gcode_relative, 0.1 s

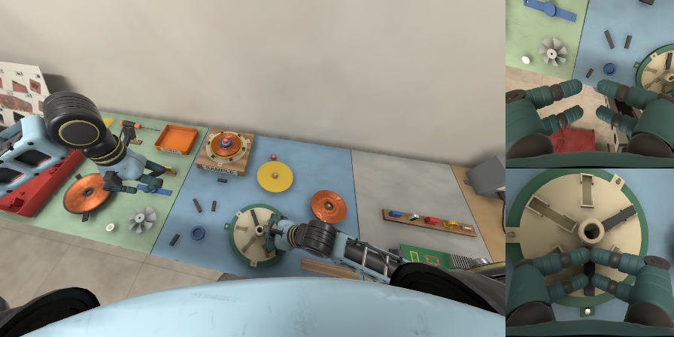R 271 -72 35, 29 42 -86, 95 -27 19, 0, tips 19 -6 109, 19 7 108, -19 10 110, -19 -10 110. L 357 256 251, 0 0 -100, 0 -100 0, 14, tips 19 15 109, 19 -15 109, -19 -15 109, -19 15 109. Base. Head -4 57. Camera 122 -4 672, 54 -4 -84, -6 -100 0

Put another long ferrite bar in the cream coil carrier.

T1 G91 G1 X0.3 Y-0.5 Z-1.6 A0.2 B2.5 C0.0 S0.0
T2 G91 G1 X0.0 Y0.0 Z0.0 A0.0 B0.0 C0.0 S14.7
